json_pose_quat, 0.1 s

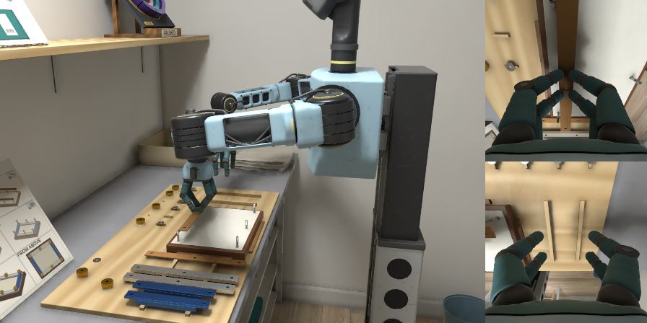R 422 -275 941, 0 0 -100, 0 -100 0, 64, tips 19 -40 131, 19 40 131, -19 40 131, -19 -40 131. L 431 -15 911, -1 0 -100, -100 0 1, 6, tips 19 11 131, 19 -11 131, -19 -11 131, -19 11 131. Base. Camera 56 1143 1403, 20 -94 -29, -98 -21 0
{"right": {"position": [0.422, -0.275, 0.941], "rotation": [0.002, -1.000, 0.000, 0.000], "gripper": 0.064, "thumb": [0.019, -0.040, 0.131], "index": [0.019, 0.040, 0.131], "middle": [-0.019, 0.040, 0.131], "ring": [-0.019, -0.040, 0.131]}, "left": {"position": [0.431, -0.015, 0.911], "rotation": [0.001, 0.708, -0.706, -0.003], "gripper": 0.006, "thumb": [0.019, 0.011, 0.131], "index": [0.019, -0.011, 0.131], "middle": [-0.019, -0.011, 0.131], "ring": [-0.019, 0.011, 0.131]}, "base": [0.000, 0.000, 0.000]}

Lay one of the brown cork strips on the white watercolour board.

{"right": {"thumb": [0.019, -0.039, 0.131], "index": [0.019, 0.039, 0.131], "middle": [-0.019, 0.041, 0.131], "ring": [-0.019, -0.041, 0.131]}, "left": {"position": [0.433, -0.015, 0.911], "rotation": [-0.003, 0.708, -0.706, -0.001], "gripper": 0.000, "thumb": [0.019, 0.003, 0.127], "index": [0.019, 0.002, 0.125], "middle": [-0.019, 0.002, 0.125], "ring": [-0.019, -0.002, 0.125]}}
